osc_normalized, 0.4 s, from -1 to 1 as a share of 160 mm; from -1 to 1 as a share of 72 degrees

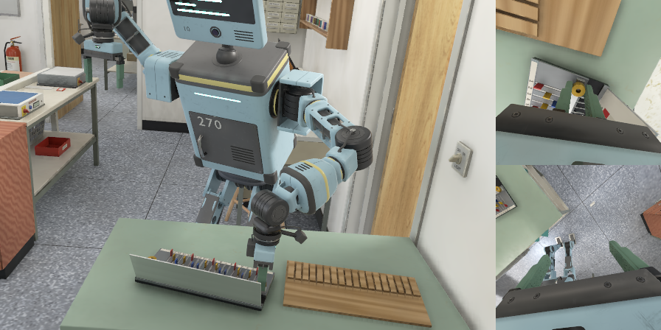R 364 -293 1171, 0 0 -100, 0 -100 0, 110. L 558 366 787, 1 0 -100, 95 32 1, 23. Base. Camera 1507 713 1477, -86 -37 -35, -42 90 8

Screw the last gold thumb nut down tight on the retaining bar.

[0.000, 0.000, 0.000, 0.000, 0.000, 0.000, -1.00, -0.004, -0.004, -0.001, 0.005, 0.001, -0.686, 1.00, 0.000, 0.000, 0.000]
